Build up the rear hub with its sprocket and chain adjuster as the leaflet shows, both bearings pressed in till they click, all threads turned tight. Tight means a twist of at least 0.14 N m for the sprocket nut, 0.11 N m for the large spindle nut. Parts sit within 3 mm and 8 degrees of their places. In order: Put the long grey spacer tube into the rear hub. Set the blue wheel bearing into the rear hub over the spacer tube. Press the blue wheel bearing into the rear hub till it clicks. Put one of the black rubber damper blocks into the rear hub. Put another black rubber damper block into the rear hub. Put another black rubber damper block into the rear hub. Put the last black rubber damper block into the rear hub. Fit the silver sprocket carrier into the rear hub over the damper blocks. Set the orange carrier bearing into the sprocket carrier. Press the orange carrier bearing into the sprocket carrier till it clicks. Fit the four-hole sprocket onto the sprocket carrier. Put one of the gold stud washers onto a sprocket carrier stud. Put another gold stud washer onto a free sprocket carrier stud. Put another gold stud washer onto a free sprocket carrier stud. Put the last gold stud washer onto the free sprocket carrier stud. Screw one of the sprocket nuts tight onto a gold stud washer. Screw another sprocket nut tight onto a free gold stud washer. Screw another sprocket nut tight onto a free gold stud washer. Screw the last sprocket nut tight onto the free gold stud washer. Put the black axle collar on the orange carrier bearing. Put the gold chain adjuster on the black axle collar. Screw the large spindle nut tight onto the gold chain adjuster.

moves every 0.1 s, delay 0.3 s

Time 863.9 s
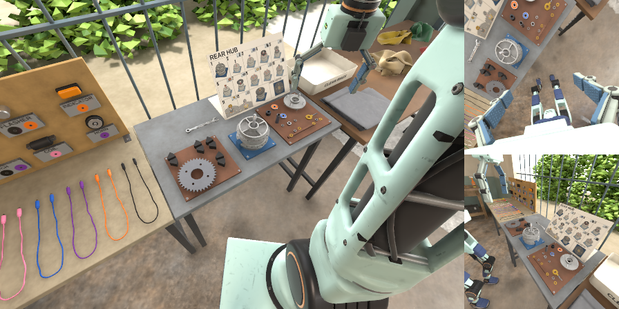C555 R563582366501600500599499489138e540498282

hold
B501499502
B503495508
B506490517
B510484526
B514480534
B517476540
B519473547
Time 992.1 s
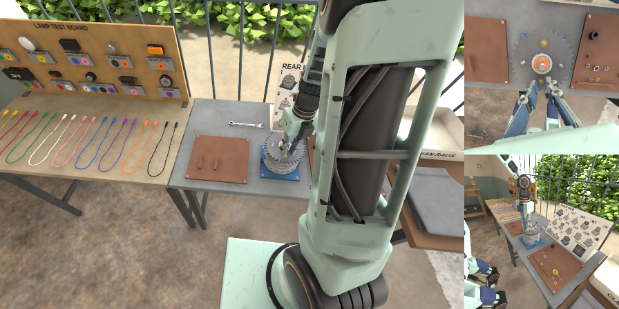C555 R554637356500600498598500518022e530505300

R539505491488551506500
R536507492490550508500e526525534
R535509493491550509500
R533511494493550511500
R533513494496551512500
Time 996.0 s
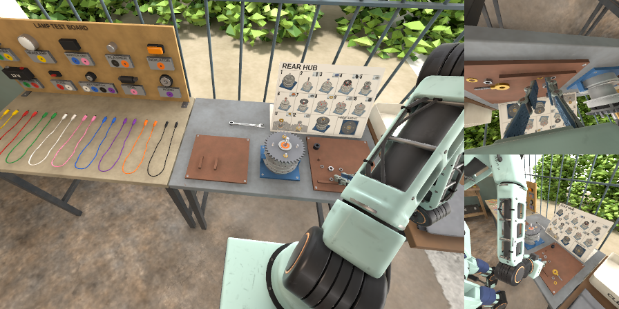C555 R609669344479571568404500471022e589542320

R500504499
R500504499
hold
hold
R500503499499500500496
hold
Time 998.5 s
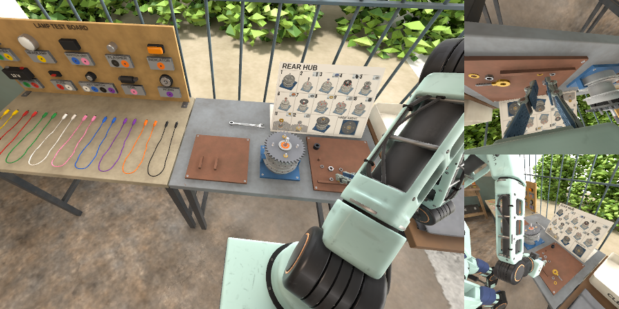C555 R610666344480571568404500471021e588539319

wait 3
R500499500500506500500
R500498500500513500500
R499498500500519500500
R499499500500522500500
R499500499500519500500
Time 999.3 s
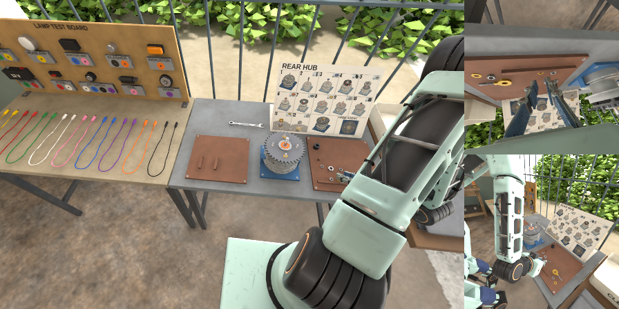C555 R610666344486571569402500480021e587538319

R500500498500514500500
hold
R500501500500502500500
hold
hold
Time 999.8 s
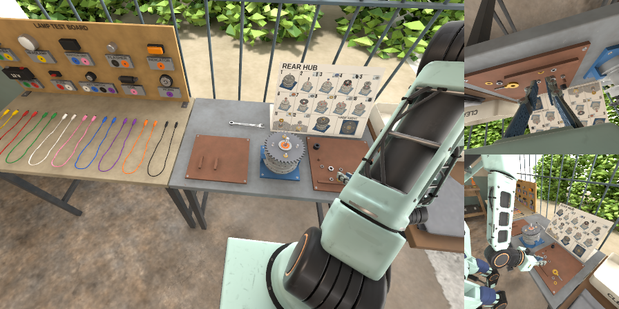C555 R610666343507571571400500510021e583534319

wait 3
R499501500
R498503500
R497505500
R498505501
R498505501
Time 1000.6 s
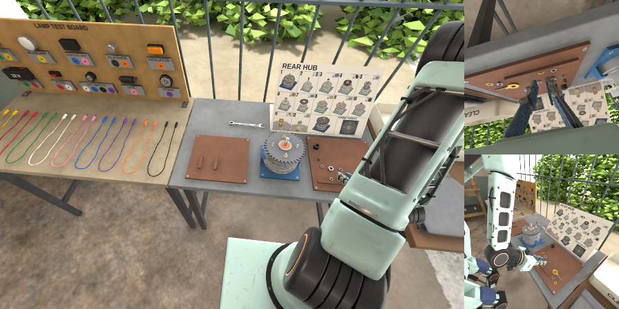C555 R610666344507571571400500510021e583535319

R499505501
R499505500
R500506500
R500506500
R501504500
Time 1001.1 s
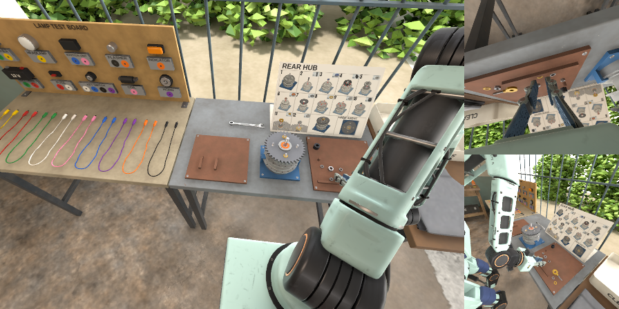C555 R609669344507571571400500510021e584537321

R500500500
hold
hold
hold
hold
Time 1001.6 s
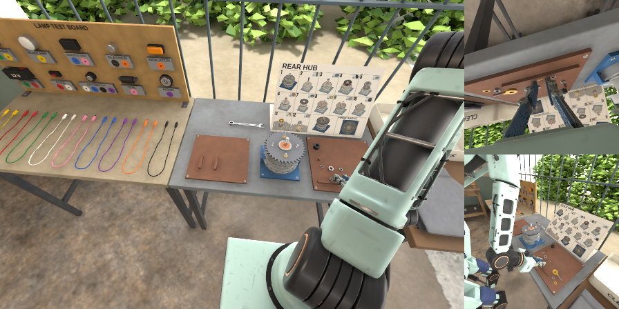C555 R608670344507570571400500510021e585539321

hold
R501500500
R501501500500500500497
R501503500
R500504500
R500505500
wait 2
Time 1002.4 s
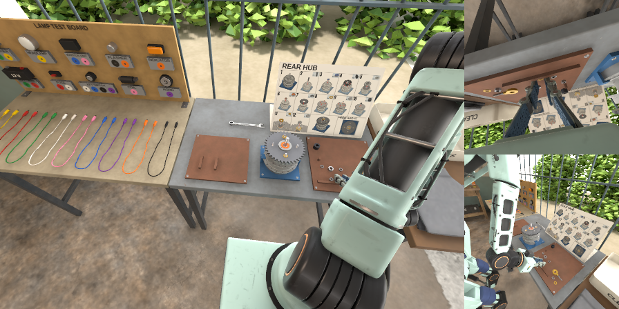C555 R609670344507570571400500510018e585539322

R500505500499500500494
hold
hold
hold
hold
hold
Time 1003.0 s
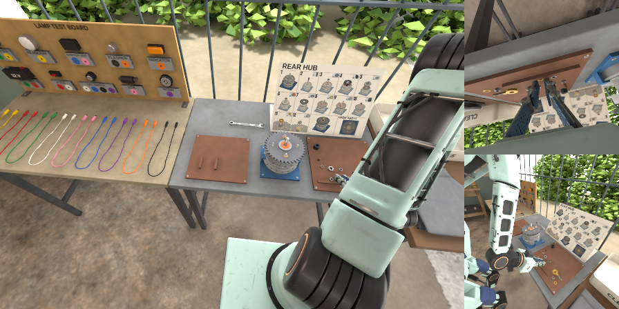C555 R609670344507570571400500509012e586540322

R500500500500500500500
hold
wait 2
R500501501500500500509
hold
hold
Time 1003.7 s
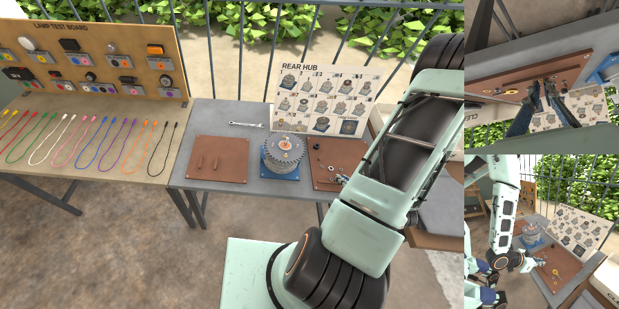C555 R609670344507570571400500509012e586539321

R500501500
R500500500
R500496500499500500500
R500492500498500500500
R501491499
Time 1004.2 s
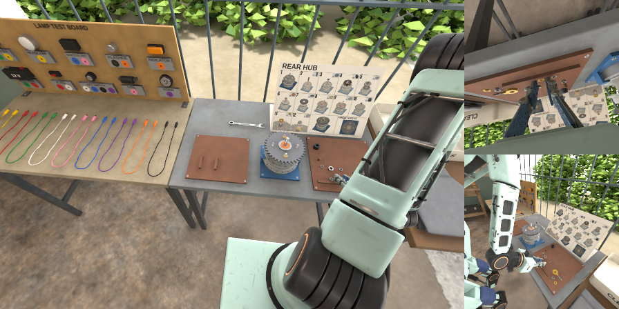C555 R609670344507570571400500509021e586539321

R502493499
R502496500
hold
hold
hold
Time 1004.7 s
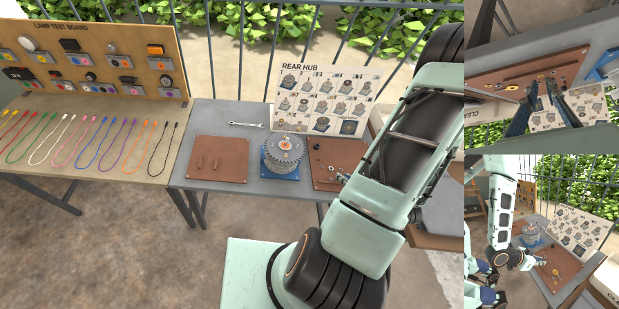C555 R609667344507571570400501510021e583535319

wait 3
R500499501500506501500
R500497502500513501500
R499497504500519500500
R500499504500523500500
R500501502500520500500
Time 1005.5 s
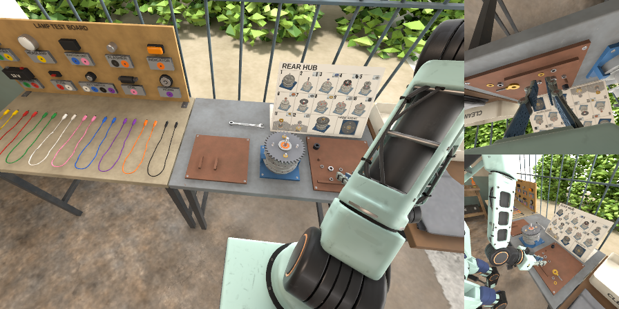C555 R609666344513571569402500519021e581534320

R499501501500514500500
R500500501500508500500
hold
hold
hold
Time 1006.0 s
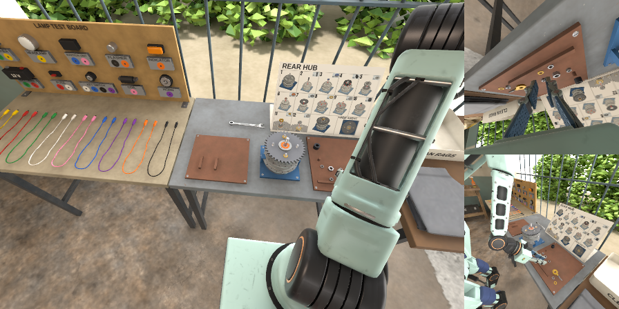C555 R609666345532571563411500546021e573532323

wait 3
R500502500
R499504501
R498505502
R498505502
R499505501
R499506501
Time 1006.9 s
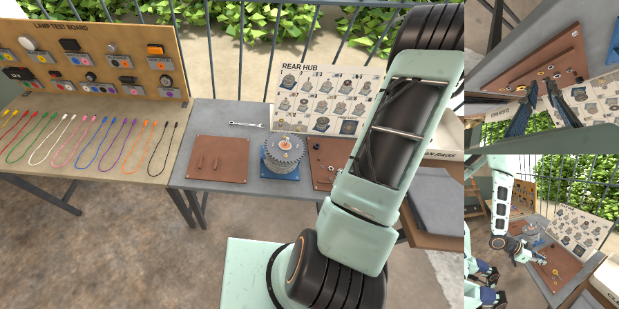C555 R609667346533571562412500547021e572533324

R499506501
R500506500
R500505500
R500500500
hold
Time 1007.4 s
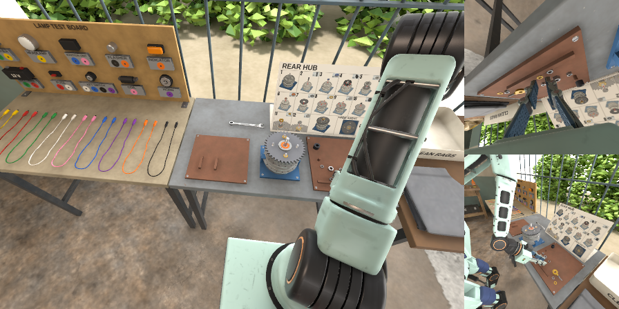C555 R608670346533571562412500547021e573536327

hold
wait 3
R501500500
R501501500500500500497
R501503500
R500504500
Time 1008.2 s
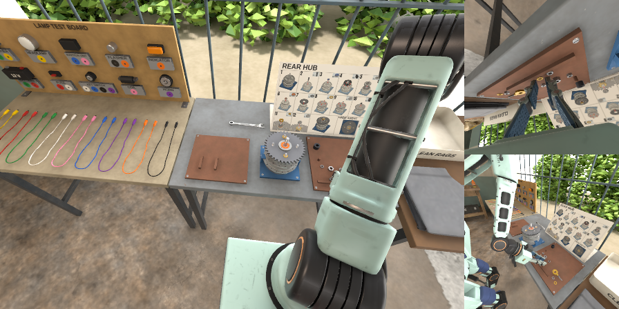C555 R608670346533571562412500547021e573536327

R500505500
hold
hold
R499505500499500501495
hold
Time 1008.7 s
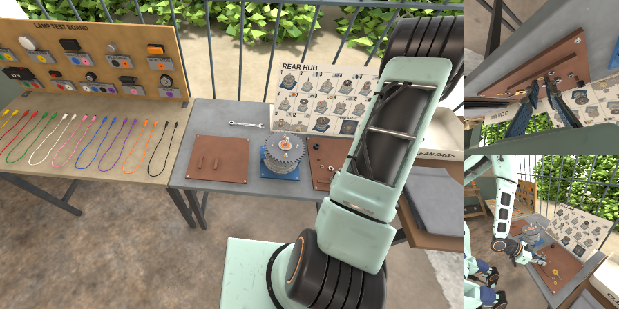C555 R609670346534570563412500547018e574537327

hold
hold
hold
hold
R498493500499498501500
R496479502499494501500
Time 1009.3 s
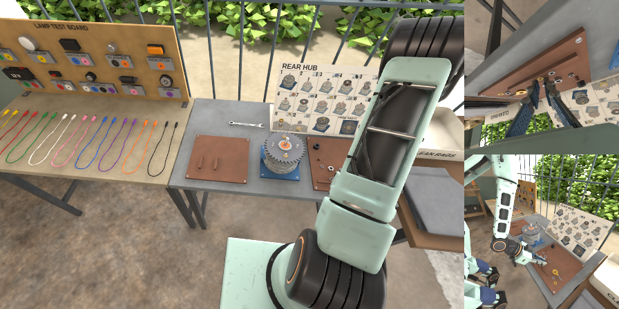C555 R609670346534570563412500548014e573537327

R488463507500484500500
R477455511500473500500
R467454515500463500500
R461457517501457500500
R456460519501453500500
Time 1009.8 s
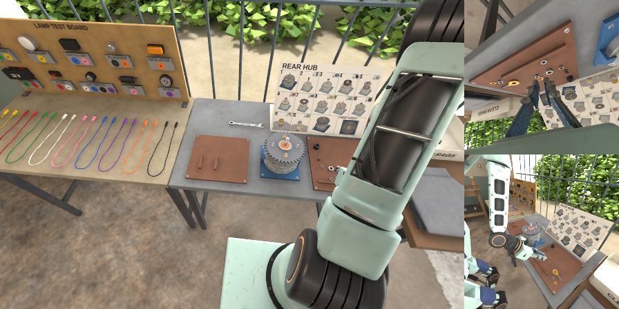C555 R604657349519571568404500527014e570522316

R451462521500450500500
R450469519499455500500
R453478518499463500500e486499506
R464491515500473501500e492505513
R477504510501483501500e500510516
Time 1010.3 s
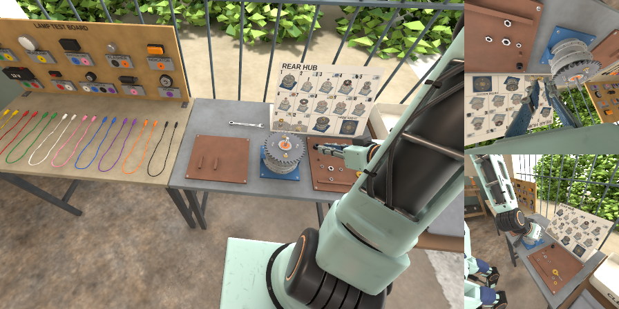C555 R580636359463571560415501447014e564510302

R489507504501492501500
hold
R500500500
hold
hold
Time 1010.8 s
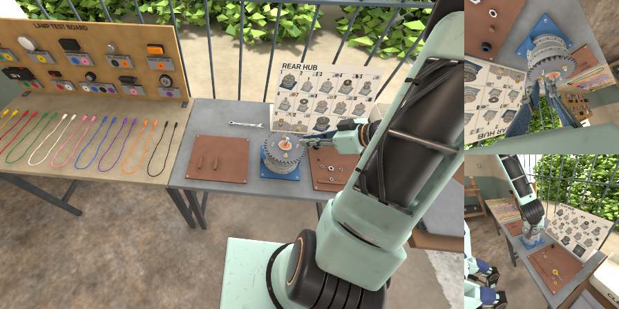C555 R569635364447571547434500425014e562512307

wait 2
R499501500
R497502501
R496502502
R495503502
R495503502
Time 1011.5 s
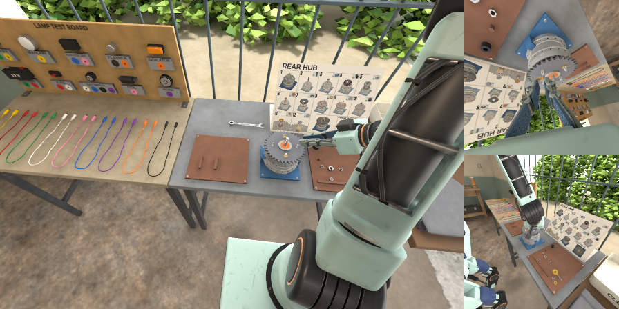C555 R569636364447571547433500425014e563513307

R495503502
R495503501
R496503501
R497503502
R498504501
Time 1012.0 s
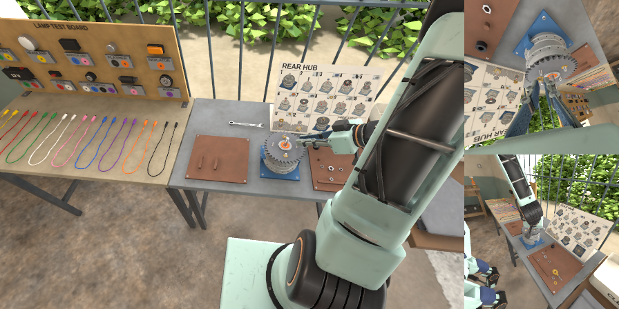C555 R566637365447571547433500425014e562513308

R499505500
R500506500
R501506500
R501506500
R501506500
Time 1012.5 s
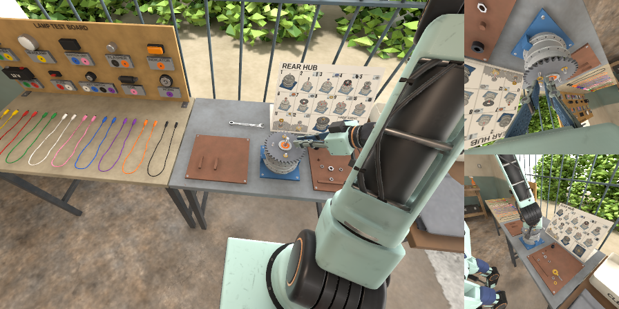C555 R565639365447571547433500425014e562514309

R500505501
R499503501
hold
hold
R500500499
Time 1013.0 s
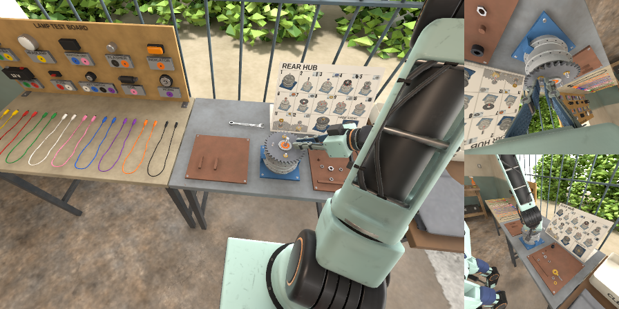C555 R565642365447571547433500425013e564516311

R500500500500500500508
R501493500500499500500
R501482499500496500500
R512478496500485500500
R529483490500470500500
R542494485500458500500
R545503482500452500500
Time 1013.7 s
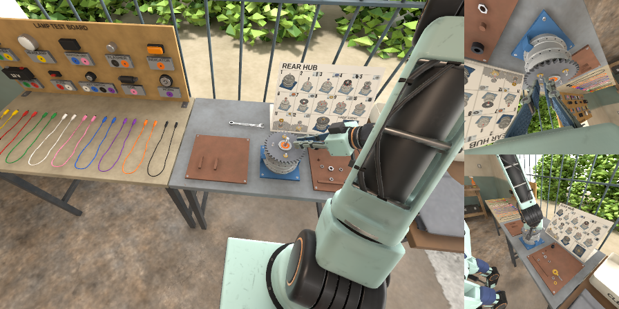C555 R566637365445571544437500422013e563514309

R543508482500450500500
R540510483500450500500
R538512484500450500500e513550529
R537513485500449500500
R535514486500450500500
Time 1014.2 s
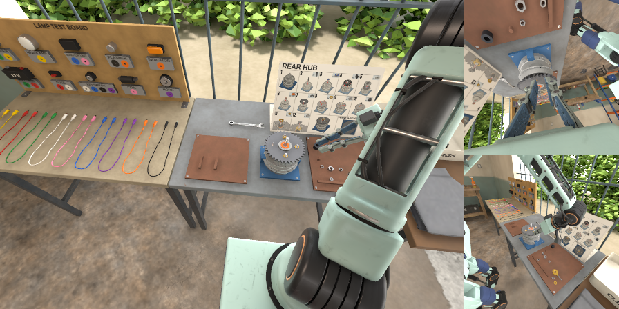C555 R587636357430571491513500401021e579536323

R535514487500450500500
R535514487500449500500
R536516488501449499500
R536517488501448499500
R537518488500448499500
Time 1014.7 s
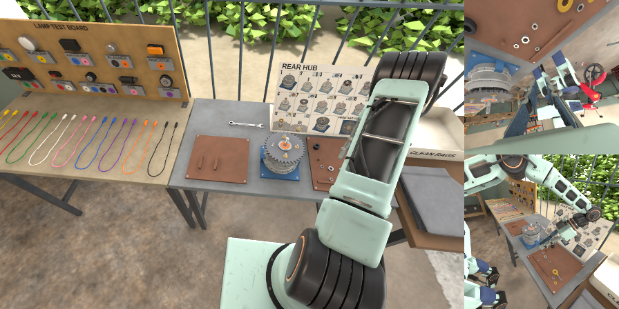C555 R607643349465571438587500451021e577554335

R538520489500448499500
R539522489500449499500
R537525489500452500500
R534528491500456500500
R525528494501464500500
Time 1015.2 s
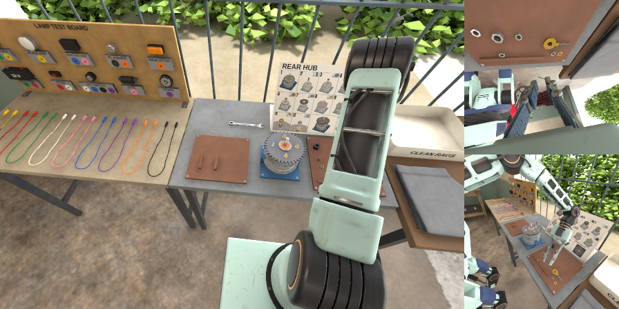C555 R627652343529571436591500541021e562544336

R513523497501476500500
R505516498500486500500
hold
hold
hold
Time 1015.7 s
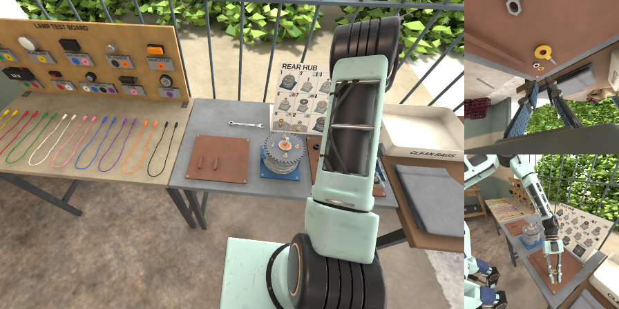C555 R640665340562570465550500587021e555543337

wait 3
R500501500
R500503502
R500504503
R500505503
R500505502
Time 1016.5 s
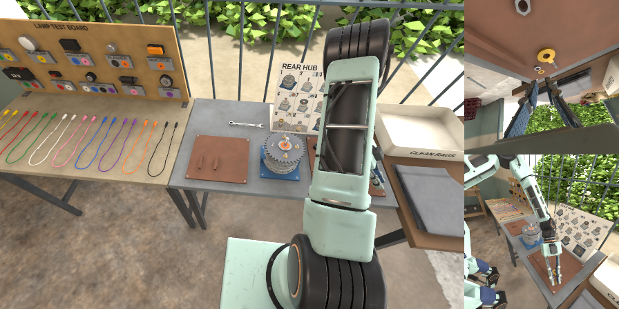C555 R640666340562570466547500588021e554544338

R500505502
R500505502
R500506501
R500506500
R500505500
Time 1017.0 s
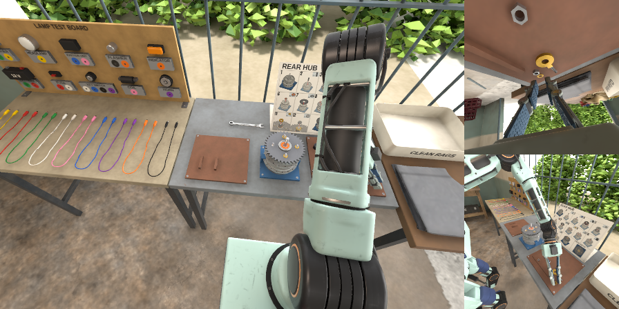C555 R640668341562570466547500588021e555546338

R500500500
hold
hold
hold
hold
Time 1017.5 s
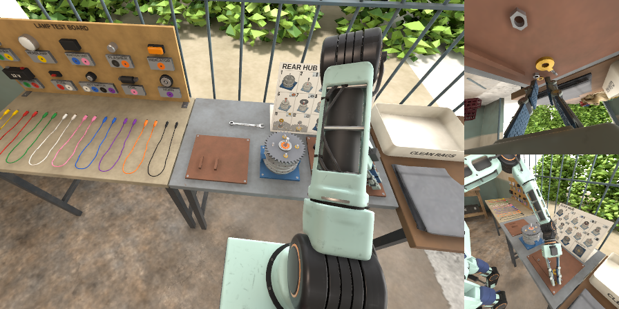C555 R640670341563570466547500588021e555547339

hold
hold
R500501500500500500497
R500502500
R500504500500500500496
R500505500
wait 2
R500505500501500501496
